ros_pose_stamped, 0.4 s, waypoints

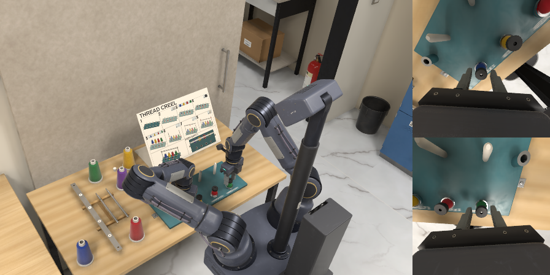R 403 -138 64, 0 0 -100, 17 -99 0, 43. L 403 131 64, 0 0 -100, -79 -62 0, 43. Base. Camera -525 847 1436, 58 -51 -64, -62 -78 7
right_pose: {position: {x: 0.4032, y: -0.1381, z: 0.0642}, orientation: {x: -0.997, y: -0.083, z: -0.002, w: 0.001}}
right_gripper: {position: 0.0425}
left_pose: {position: {x: 0.4029, y: 0.1312, z: 0.0644}, orientation: {x: 0.899, y: -0.438, z: 0.000, w: 0.002}}
left_gripper: {position: 0.0425}
base: {forward: 0.0000, left: 0.0000, turn_left: 0.000}

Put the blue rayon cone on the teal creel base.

right_pose: {position: {x: 0.4037, y: -0.1401, z: 0.0963}, orientation: {x: -0.990, y: -0.142, z: 0.000, w: 0.000}}
left_pose: {position: {x: 0.4038, y: 0.1428, z: 0.1059}, orientation: {x: 0.930, y: -0.368, z: 0.003, w: 0.002}}
left_gripper: {position: 0.0825}
base: {forward: -0.0001, left: -0.0003, turn_left: 0.000}
